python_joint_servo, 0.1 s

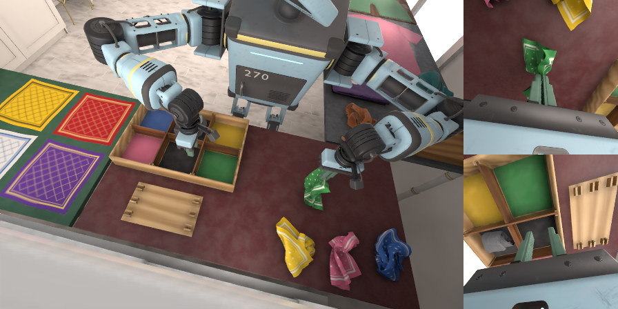R joints 120 49 -101 119 93 -83 -20, 426 -209 168, 0 1 -100, 100 -1 0, 30. L joints 111 57 -88 121 90 -91 -115, 417 252 180, 0 0 -100, 1 -100 0, 2. Torso joints 447. Base. Camera 785 -43 793, -51 -4 -86, -22 97 9
right.servo_j([2.101, 0.858, -1.771, 2.078, 1.615, -1.440, -0.353])
right.gripper.move(0.030)
left.servo_j([1.934, 1.001, -1.532, 2.119, 1.573, -1.592, -2.011])
left.gripper.move(0.002)
torso.move(0.447)
base.move(0.000, 0.000, 0.000)

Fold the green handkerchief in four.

left.servo_j([1.884, 0.932, -1.554, 2.115, 1.515, -1.553, -1.945])
left.gripper.move(0.003)
